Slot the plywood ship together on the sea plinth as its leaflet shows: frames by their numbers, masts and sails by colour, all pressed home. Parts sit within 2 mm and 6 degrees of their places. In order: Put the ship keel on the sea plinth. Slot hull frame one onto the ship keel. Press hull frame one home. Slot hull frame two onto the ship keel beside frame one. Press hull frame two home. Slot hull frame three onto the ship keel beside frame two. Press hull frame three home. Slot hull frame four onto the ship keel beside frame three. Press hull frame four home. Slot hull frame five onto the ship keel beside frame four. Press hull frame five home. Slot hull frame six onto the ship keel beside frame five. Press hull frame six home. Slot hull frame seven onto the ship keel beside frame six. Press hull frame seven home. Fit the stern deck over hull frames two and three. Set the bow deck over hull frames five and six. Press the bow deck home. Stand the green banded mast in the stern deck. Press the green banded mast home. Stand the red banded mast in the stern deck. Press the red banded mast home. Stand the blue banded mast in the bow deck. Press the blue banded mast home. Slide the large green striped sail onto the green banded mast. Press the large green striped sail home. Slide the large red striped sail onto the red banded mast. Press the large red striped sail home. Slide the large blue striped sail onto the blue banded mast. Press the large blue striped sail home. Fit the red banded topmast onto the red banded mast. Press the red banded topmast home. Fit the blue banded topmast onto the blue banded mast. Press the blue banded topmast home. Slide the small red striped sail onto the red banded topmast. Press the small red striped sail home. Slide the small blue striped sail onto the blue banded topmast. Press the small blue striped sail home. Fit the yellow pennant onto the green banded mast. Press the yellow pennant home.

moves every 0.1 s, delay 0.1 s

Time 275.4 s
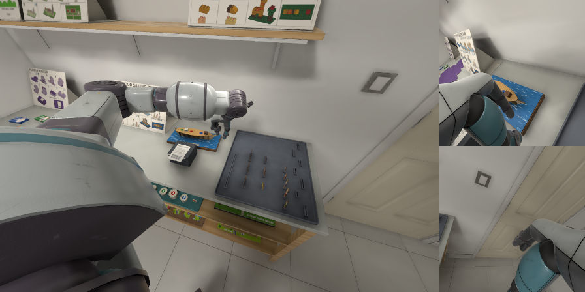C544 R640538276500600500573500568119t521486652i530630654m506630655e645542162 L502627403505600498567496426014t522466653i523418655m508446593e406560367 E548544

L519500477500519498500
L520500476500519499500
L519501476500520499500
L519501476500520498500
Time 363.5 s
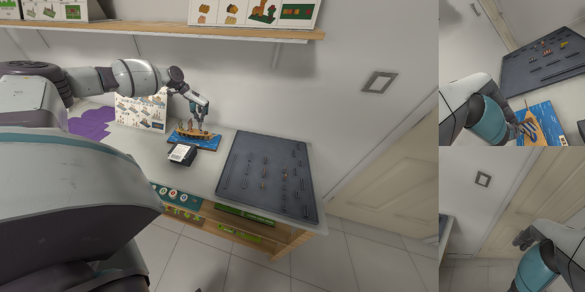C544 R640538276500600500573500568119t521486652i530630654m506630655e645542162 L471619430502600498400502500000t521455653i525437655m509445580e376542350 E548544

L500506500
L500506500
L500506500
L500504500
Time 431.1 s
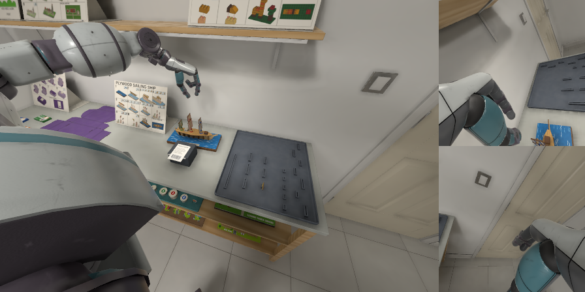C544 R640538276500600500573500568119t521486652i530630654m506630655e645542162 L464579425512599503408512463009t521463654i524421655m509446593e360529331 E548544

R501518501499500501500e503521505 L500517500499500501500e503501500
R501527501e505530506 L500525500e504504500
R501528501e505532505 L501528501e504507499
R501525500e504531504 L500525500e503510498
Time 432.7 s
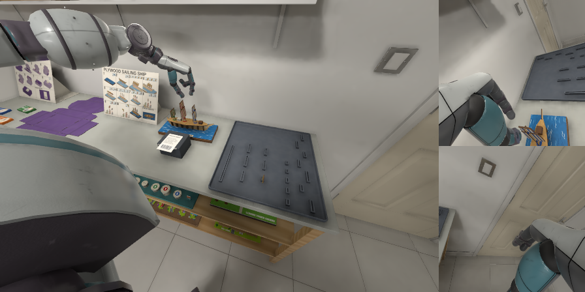C544 R634535270500600500573500568119t521486652i530630654m506630655e643544161 L458576420512599503408512463009t521463654i524421655m509446593e356516325 E548544

L500500500e498516502
Le498517502
Le498514501
Le499514502
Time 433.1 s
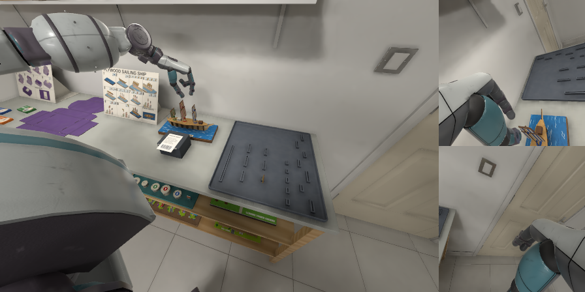C544 R634535270500600500573500568119t521486652i530630654m506630655e643544161 L458576420512599504408512463009t521463654i524421655m509446593e355522325 E548544

Le499514502
Le499515502
L500499500e500512502
Le500513502
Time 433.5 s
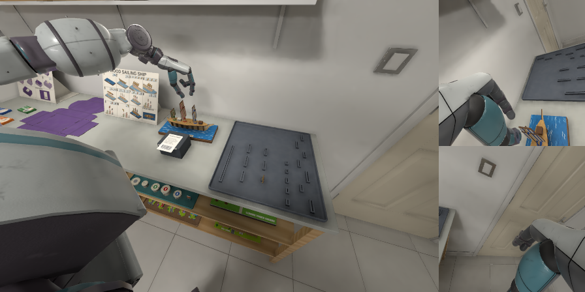C544 R634535270500600500573500568119t521486652i530630654m506630655e643544161 L458576420512599503408512463009t521463654i524421655m509446593e355528326 E548544

Le500514502
hold
Le500511501
Le500513501
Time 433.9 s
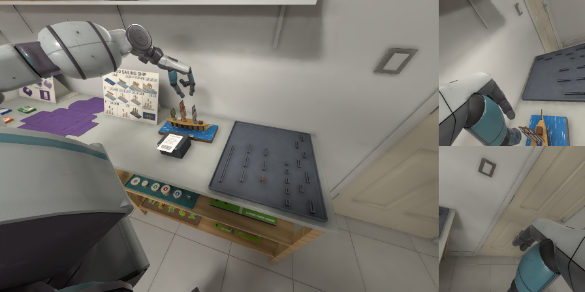C544 R634535270500600500573500568119t521486652i530630654m506630655e643544161 L458576420512599503408512463009t521463654i524421655m509446593e354533326 E548544

Le500514501
L500500500e501511502
Le501508502
hold
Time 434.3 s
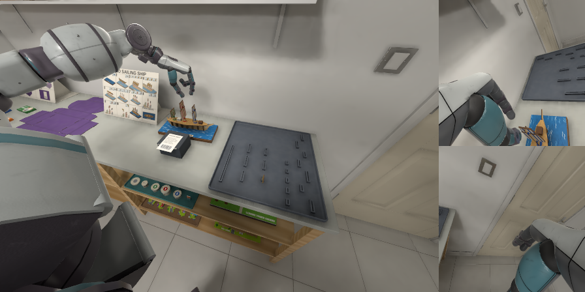C544 R634535270500600500573500568119t521486652i530630654m506630655e643544161 L458576420512599503408512463009t521463654i524421655m509446593e355537327 E548544

L500500500
hold
hold
hold
L501499495500502500500t500501500i500498500
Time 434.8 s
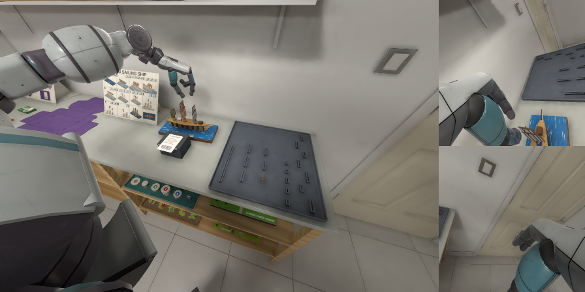C544 R634535270500600500573500568119t521486652i530630654m506630655e643544161 L459576420512599503408512463009t521463654i524421655m509446593e355538327 E548544

L502498489500504500500t500503500i499497500
L502499486500509500500i499497500
L503502486500514500500
L503505484500517500500
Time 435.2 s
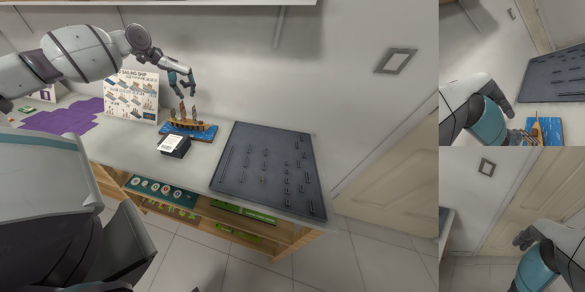C544 R634535270500600500573500568119t521486652i530630654m506630655e643544161 L459576415512599502404512474013t521466654i523418655m509446593e354538327 E548544

L504507481500519500500
L504507477500520500500
L505507475500520500500
L505507475500520500500
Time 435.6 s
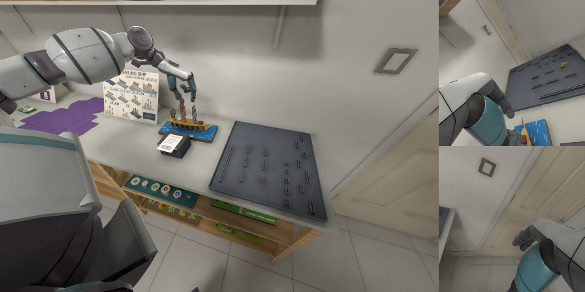C544 R634535270500600500573500568119t521486652i530630654m506630655e643544161 L461579406512599500401512501014t521466654i523418655m509446593e355539327 E548544

L505507475499521500500
L505508475499521500500
L506508475499520500500e506505508
L506508475500520500500
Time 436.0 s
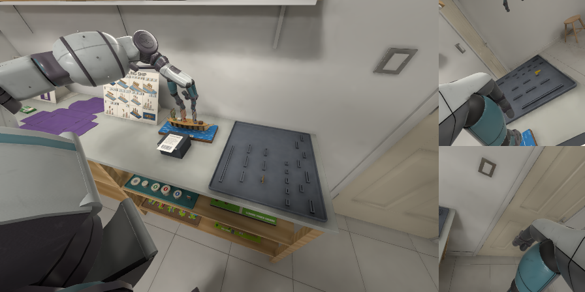C544 R634535270500600500573500568119t521486652i530630654m506630655e643544161 L463582395512599497405513529014t521466654i523418655m509446593e357539329 E548544

L507507476500520500500
L508508477500521501500
L511508477500521501500
L513508479500520500500
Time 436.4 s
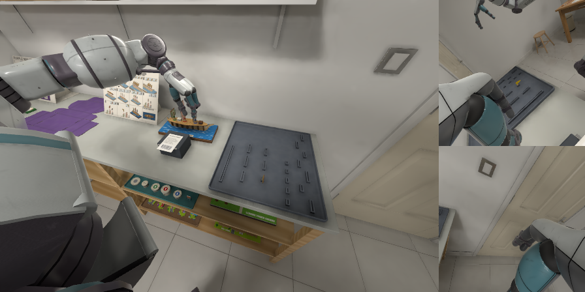C544 R634535270500600500573500568119t521486652i530630654m506630655e643544161 L467585385511599495418512556014t521466654i523418655m509446593e360539333 E548544

L514509480500520500500
L515509480500520500500
L517509481500520500500
L518508482500520501500
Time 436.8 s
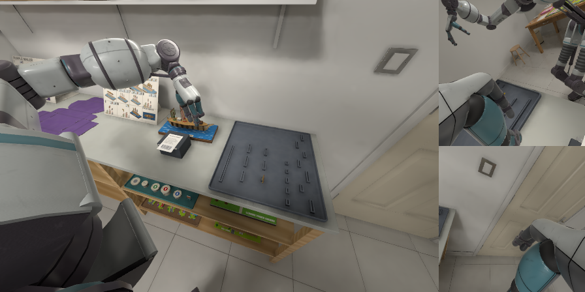C544 R634535270500600500573500568119t521486652i530630654m506630655e643544161 L473588377510599493437511577014t521466654i523418655m509446593e366539340 E548544

L519508482500520501500
L518508482501520500500
L518509482501520500500
L518509482501520501500
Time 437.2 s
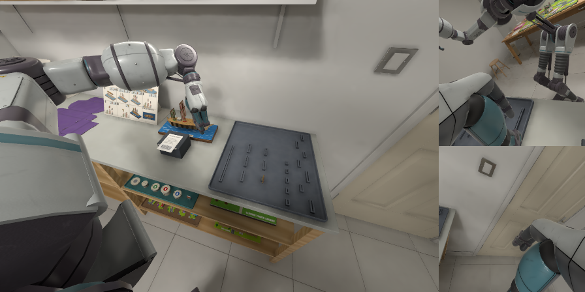C544 R634535270500600500573500568119t521486652i530630654m506630655e643544161 L480592370507599492461510592014t521466654i523418655m509446593e374540348 E548544

L518509481500520501500
L518508481501520501500
L519508482501520500500
L519508482501520500500
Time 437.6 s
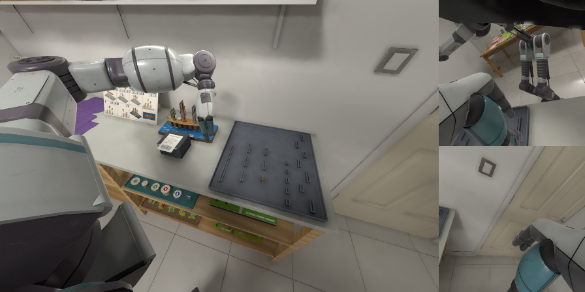C544 R634535270500600500573500568119t521486652i530630654m506630655e643544161 L488595362504600492489508599014t521466654i523418655m509446593e385541356 E548544

L518509482501520501500e529501518
L518509481501520501500e532499518
L518508482501520501500
L518508482501520501500
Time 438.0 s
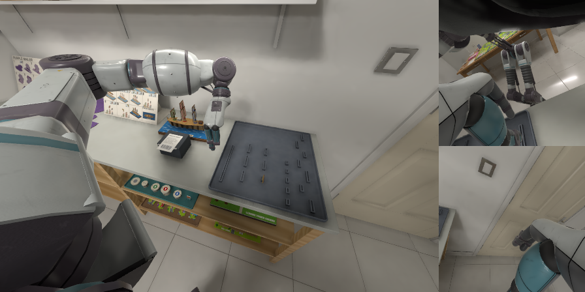C544 R634534270500600500573500568119t521486652i530630654m506630655e643544161 L495598355501600493518507598014t521466654i523418655m509446593e398541364 E548544

L518508481501520501500
L518509481501519501500
L519509482501519501500
L520508484501520501500
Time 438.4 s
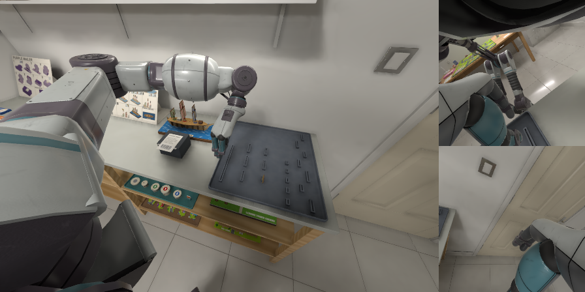C544 R634534270500600500573500568119t521486652i530630654m506630655e643544161 L503602348498600495545506589014t521466654i523418655m509446593e412542370 E548544

L521508485501520501500
L521508487501520501500e542502510
L522508489502520500500e542501508
L523507491502520500500e542501507
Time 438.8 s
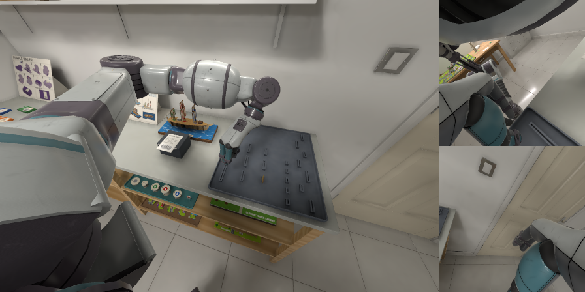C544 R634535270500600500573500568119t521486652i530630654m506630655e643544161 L512606343495600498568505573014t521466654i523418655m509446593e429544374 E548544

L524508491502520500500e544497506
L525508492502520501500e546486505
L525506494502520501500e546476503
L525506494501519501500e545471501
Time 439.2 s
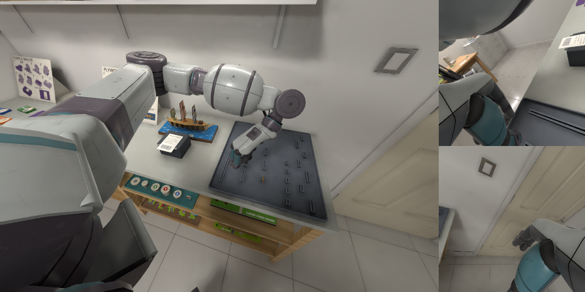C544 R634535270500600500573500568119t521486652i530630654m506630655e643544161 L522609340494600501586505550014t521466654i523418655m509446593e447539376 E548544

L525507494502519500500e545469498
L525507494502520500500e547469495
L525506494502520501500e546469493
L523507495502520501500e542481492
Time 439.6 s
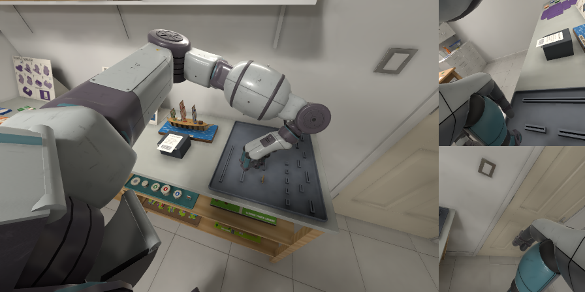C544 R634535270500600500573500568119t521486652i530630654m506630655e643544161 L532612338493600505597505524014t521466654i523418655m509446593e467527375 E548544

L522505495502520501500e537489492
L517506495501518501500e532489491
L514505496501516501500e528485491
L513506497501510500500e523489492
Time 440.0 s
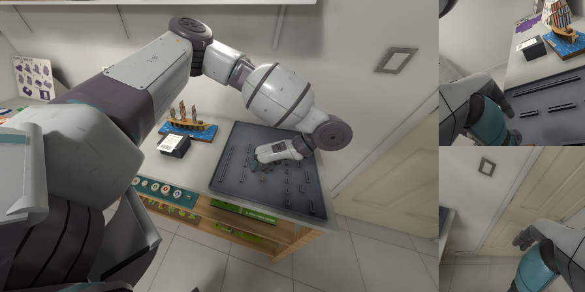C544 R634535270500600500573500568119t521486652i530630654m506630655e643544161 L540614336493599508600507499014t521466654i523418655m509446593e481522372 E548544

L511508498501505500500e516497495
L507505499
L503502500
hold
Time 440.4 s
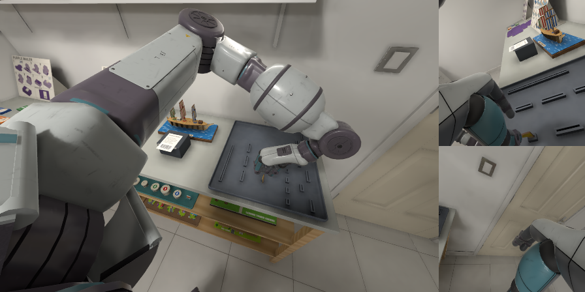C544 R634534270500600500573500568119t521486652i530630654m506630655e643544161 L543615336493599509600507494014t521466654i523418655m509446593e485520370 E548544

hold
hold
hold
L502508501t500495500i500505500
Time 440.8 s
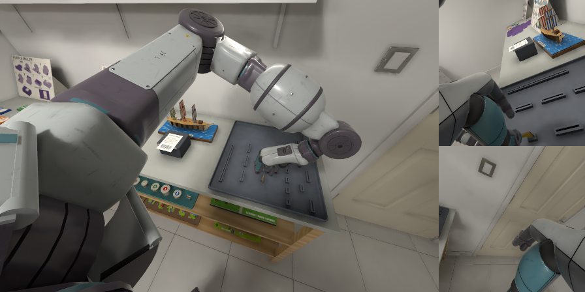C544 R634534270500600500573500568119t521486652i530630654m506630655e643544161 L543616336494599509600507494014t521466654i523418655m509446593e485520370 E548544

L503516501500500499500t500493500i501506500
L503520501i501507500
L502517501t500494500i501506500
L501516501t500495500i501506500
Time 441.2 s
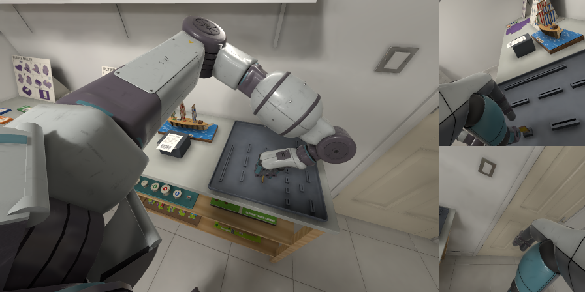C544 R634534270500600500573500568119t521486652i530630654m506630655e643544161 L544622336494599509600506494003t521459654i524426655m509446593e487525370 E548544

L500514500t500495500i501506500e504505499
L500508500t500494500i501506500
Lt500494500i501506500
Lt500496499
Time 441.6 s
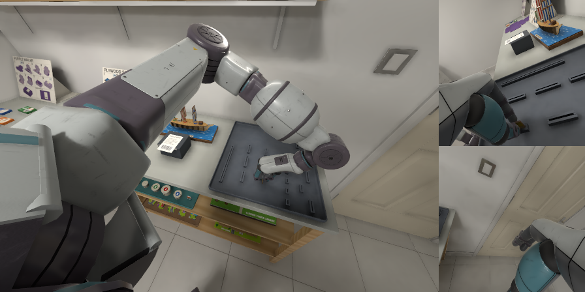C544 R635536270500600500573500568119t521486652i530630654m506630655e643545161 L545628337494599509600506494000t521452654i525432656m509446593e488528370 E548544

Lt500496498i500505498m500500499
Lt501494497i501507497m500501496
L500500500
Lt501493498i501507498m500500496
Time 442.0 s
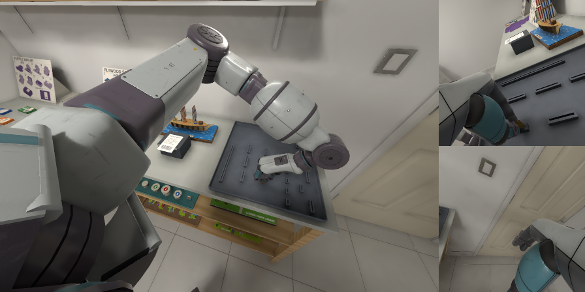C544 R635535270500600500573500568119t521486652i530630654m506630655e643545161 L545628336494599509600506494000t521452653i525433655m509446590e488527370 E548544

Lm500500496
Lm500500496
hold
Lm500500496
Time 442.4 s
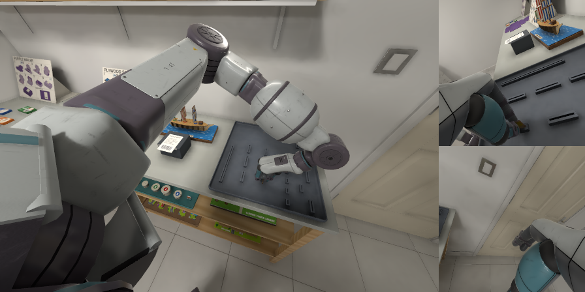C544 R635535270500600500573500568119t521486652i530630654m506630655e643545161 L545628336494599509600506494000t521452653i525433655m509446585e488527370 E548544

L500495500
L500490500
L500485500500499500500m500499498
L498483500500496500500
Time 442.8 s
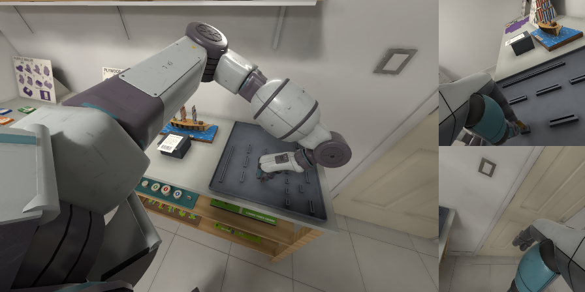C544 R635535270500600500573500568119t521486652i530630654m506630655e643545161 L545624336495599509600506495000t521452653i525433655m509446582e487526371 E548544

L494479502500492500500
Re500499500 L489476503500488500500e482488504
L486479504500485500500e479490504
L484486504500482501500e477495505
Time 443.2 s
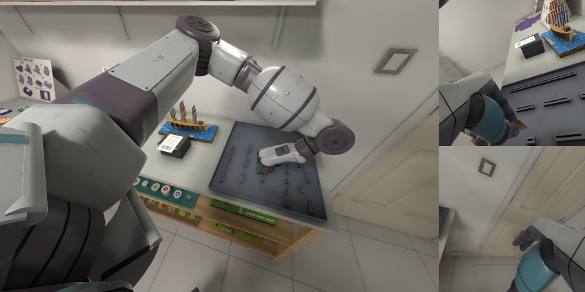C544 R634535270500600500573500568119t521486652i530630654m506630655e643544161 L541615337494599509599505510000t521452653i525433655m509445581e480521372 E548544

L481491505499480501500e472497506
L479493505499479501500
L477493506500479501500
L476495505500480501500
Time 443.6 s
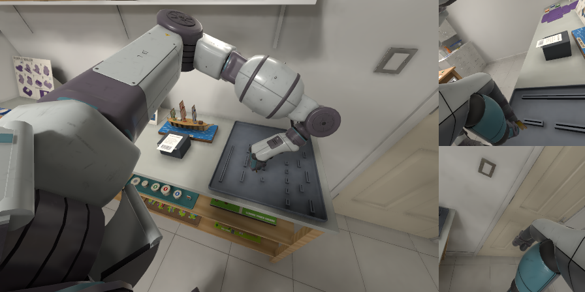C544 R634535270500600501573500568119t521486652i530630654m506630655e643544161 L533611338491599507594506535000t521452653i525433655m509445581e471520373 E548544

L476494506500480500500
L477494505500480500500e461500503
L477495505500480501500e461499502
Re500501502 L476495506500480501500e461501500
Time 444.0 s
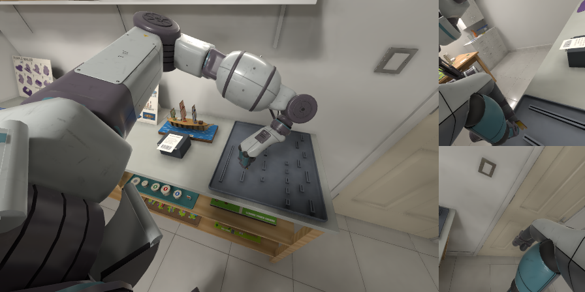C544 R634535270500600500573500568119t521486652i530630654m506630655e643544161 L522609341489599504577506563000t521452653i525433655m509445581e452521375 E548544

L476495506500480501500e459501499
L476495505500480501500
L477493506500480500500
L477494507500480500500
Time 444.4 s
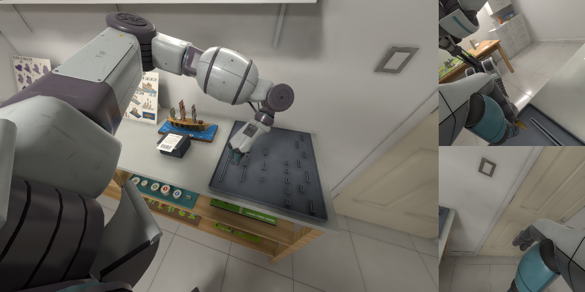C544 R634534270500600500573500568119t521486652i530630654m506630655e643544161 L512606342488599501556506582000t521452653i525433655m509445581e434522374 E548544

L477495508500480500500
L478495509500480500500e456505491
L478494510500479501500
L479494512500479501500
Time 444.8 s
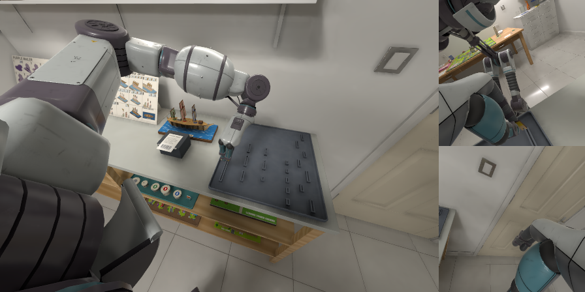C544 R634534270500600500573500568119t521486652i530630654m506630655e643544161 L504604345488599498534506594000t521452653i525433655m509445581e421524371 E548544

L480494513500480501500
L481493515501481500500
L481494516501480500500
L481494516501480501500
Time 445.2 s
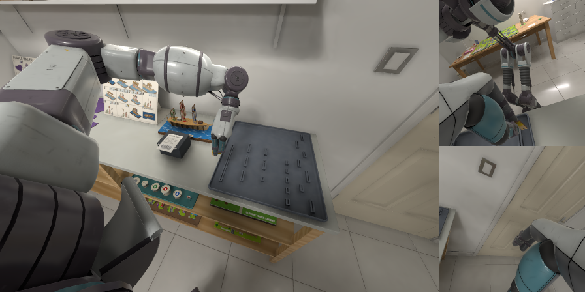C544 R634535270500600500573500568119t521486652i530630654m506630655e643544161 L495601352488599495501505600000t521452653i525433655m509445581e400530364 E548544

L481494516500480501500
L482494516501480500500
L482494516501480500500
L481494516501480500500
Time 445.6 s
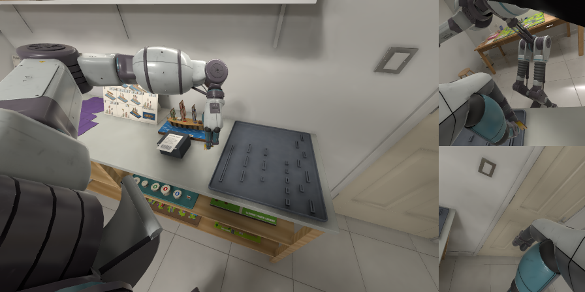C544 R634535270500600500573500568119t521486652i530630654m506630655e643544161 L487599358490599493473504596000t521452653i525433655m509445581e386536357 E548544

L481494516501480500500
L481494516501480500500
L481494515501480501500
L481494516501480500500
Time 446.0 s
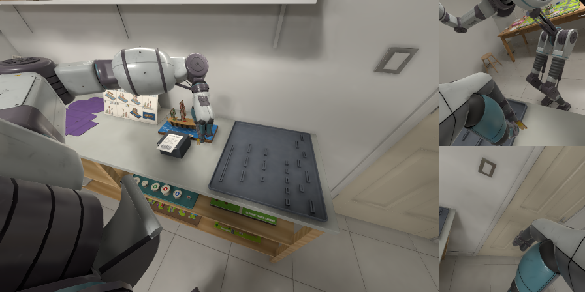C544 R634535270500600500573500568119t521486652i530630654m506630655e643544161 L479596364491599491446503584000t521452653i525433655m509445581e374542348 E548544

L482493516501480500500
L481493516501480500500
L481494516501480500500
L481494516501480500500
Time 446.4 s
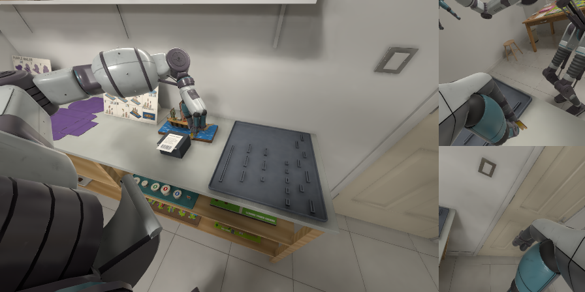C544 R634535270500600500573500568119t521486652i530630654m506630655e643544161 L472594370494599490427502568000t521452653i525433655m509445581e367546341 E548544

L481494515502480500500
L481494515502480500500e481515476
L481494515502480500500e484515478
L481493516502480500500e486514479
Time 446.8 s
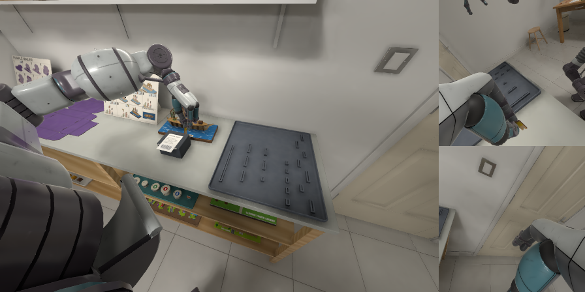C544 R634534270500600500573500568119t521486652i530630654m506630655e643544161 L463591377497600491409501541000t521452653i525433655m509445581e357552329 E548544

L481494516501480500500e486511479
L482494515501480500500e487511479
L481494515502480500500
L482493515503480500500
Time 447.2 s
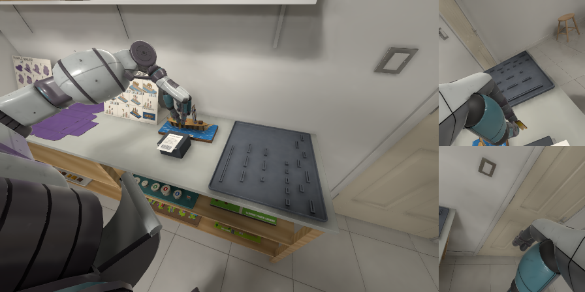C544 R634535270500600500573500568119t521486652i530630654m506630655e643545161 L456589383500600492401501513000t521452653i525433655m509445581e352558320 E548544

L482494516502480500500
L483493516502480500500
L483494517502480500500e492508484
L485495518502480500500
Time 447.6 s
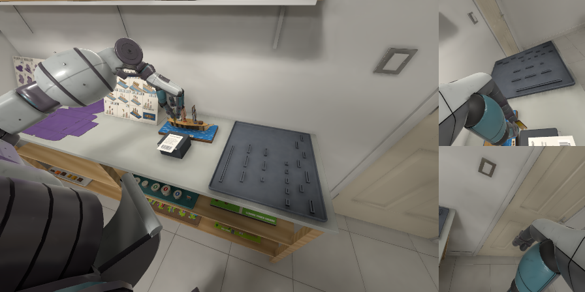C544 R634535270500600500573500568119t521486652i530630654m506630655e643545161 L449586390502600494401501484000t521452653i525433655m509445581e348560314 E548544

L487494520502480500500
L488494520502480500500
L489494520502480500500e497501494
L490494521502480501500e497501495
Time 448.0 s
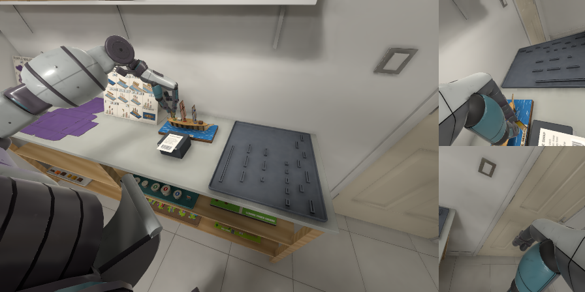C544 R634535270500600500573500568119t521486652i530630654m506630655e643544161 L443584398503600496410501456000t521452653i525433655m509445581e347560310 E548544

L491494522502480501500e499498499
L492495523503480501500e499495500
L492495522503480500500e499498499
L492495522502480500500e500498501
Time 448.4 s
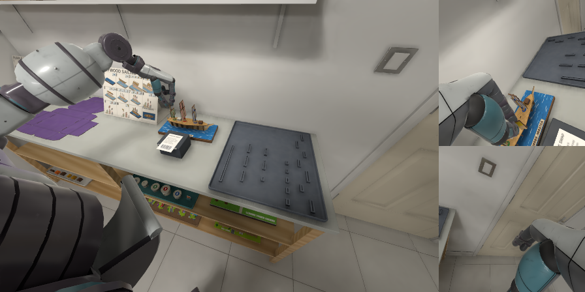C544 R634535270500600500573500568119t521486652i530630654m506630655e643544161 L439581408503600499426502433000t521452653i525433655m509445581e346559310 E548544

L491494522502480500500
L491495522502480501500
L492494522503480500500
L493495522503480500500e504496508
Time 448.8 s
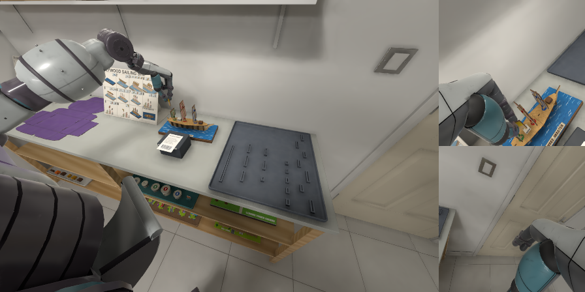C544 R634535270500600500573500568119t521486652i530630654m506630655e643544161 L436579416504600502445503416000t521452653i525433655m509445581e347557311 E548544

L492497522503480500500e504497508
L493499521502480500500e505496510
L494504518502480500500e504495508
L495510515502481500500e503497506
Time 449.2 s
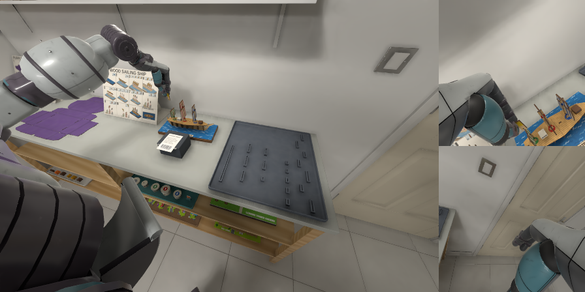C544 R634534270500600500573500568119t521486652i530630654m506630655e643544161 L432578425504600506475506403000t521452653i525433655m509445581e348555315 E548544

L496522512503482501500e502496504
L496532510502484501500e501497503
L498532506501489501500e501499502
L500525502501494500500
